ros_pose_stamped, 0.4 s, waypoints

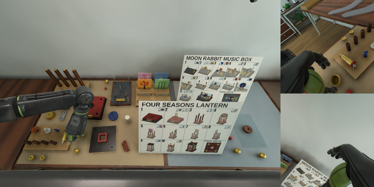R 530 -290 572, -1 0 -100, 100 0 -1, 96, tips 15 -12 123, 21 106 124, 4 106 125, -13 107 122, -28 104 102. L 292 316 78, 7 20 -98, 95 -30 1, 56, tips 15 -11 124, 24 -82 125, 6 -82 125, -10 -40 66, -21 -39 60. Base. Head 0 55. Camera 95 0 682, 57 0 -82, 0 -100 0
right_pose: {position: {x: 0.5298, y: -0.2896, z: 0.5716}, orientation: {x: -0.707, y: -0.708, z: 0.002, w: 0.002}}
right_gripper: {position: 0.0960}
right_thumb: {thumb_x: 0.0150, thumb_y: -0.0121, thumb_z: 0.1231}
right_index: {index_x: 0.0211, index_y: 0.1057, index_z: 0.1242}
right_middle: {middle_x: 0.0040, middle_y: 0.1064, middle_z: 0.1253}
right_ring: {ring_x: -0.0125, ring_y: 0.1067, ring_z: 0.1216}
right_little: {little_x: -0.0281, little_y: 0.1044, little_z: 0.1022}
left_pose: {position: {x: 0.2919, y: 0.3157, z: 0.0783}, orientation: {x: -0.801, y: -0.590, z: -0.087, w: 0.059}}
left_gripper: {position: 0.0559}
left_thumb: {thumb_x: 0.0151, thumb_y: -0.0113, thumb_z: 0.1244}
left_index: {index_x: 0.0236, index_y: -0.0823, index_z: 0.1254}
left_middle: {middle_x: 0.0061, middle_y: -0.0821, middle_z: 0.1251}
left_ring: {ring_x: -0.0099, ring_y: -0.0402, ring_z: 0.0661}
left_little: {little_x: -0.0214, little_y: -0.0389, little_z: 0.0596}
base: {forward: 0.0000, left: 0.0000, turn_left: 0.000}
head: {pan: 0.001, tilt: 0.960}

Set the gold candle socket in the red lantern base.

right_thumb: {thumb_x: 0.0149, thumb_y: -0.0120, thumb_z: 0.1231}
right_index: {index_x: 0.0211, index_y: 0.1056, index_z: 0.1243}
right_middle: {middle_x: 0.0039, middle_y: 0.1063, middle_z: 0.1253}
right_ring: {ring_x: -0.0126, ring_y: 0.1067, ring_z: 0.1216}
left_pose: {position: {x: 0.2866, y: 0.3171, z: 0.0572}, orientation: {x: -0.836, y: -0.538, z: -0.096, w: 0.051}}
left_gripper: {position: 0.0562}
left_thumb: {thumb_x: 0.0152, thumb_y: -0.0118, thumb_z: 0.1244}
left_index: {index_x: 0.0237, index_y: -0.0820, index_z: 0.1255}
left_middle: {middle_x: 0.0063, middle_y: -0.0821, middle_z: 0.1252}
left_ring: {ring_x: -0.0102, ring_y: -0.0403, ring_z: 0.0663}
left_little: {little_x: -0.0211, little_y: -0.0389, little_z: 0.0599}
base: {forward: 0.0001, left: 0.0000, turn_left: 0.000}
head: {pan: -0.002, tilt: 0.958}
